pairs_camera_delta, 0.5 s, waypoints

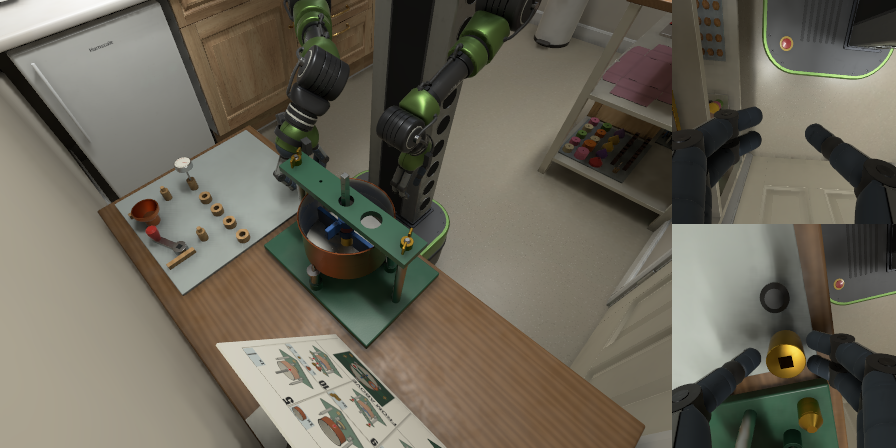R -72 -101 810, 4 60 80, 82 -48 32, 38, tips 0 -28 145, 12 27 147, -12 27 147. L 191 -97 943, 4 60 80, 73 -56 38, 36, tips 0 27 146, 12 -26 147, -12 -26 147. Base. Camera 1429, -4 -60 -80

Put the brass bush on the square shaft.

R: position x=+0 y=+0 z=+0 grip=-14 thumb thumb_x=+0 thumb_y=+8 thumb_z=+0 index index_x=+0 index_y=-8 index_z=+0 middle middle_x=+0 middle_y=-8 middle_z=+0 | L: rotation rx=+0.0 ry=+0.0 rz=+0.0 grip=+1 thumb thumb_x=+0 thumb_y=+1 thumb_z=+0 index index_x=+0 index_y=+0 index_z=+0 middle middle_x=+0 middle_y=+0 middle_z=+0 | base forward=+0 left=+0 turn_left=+0.0
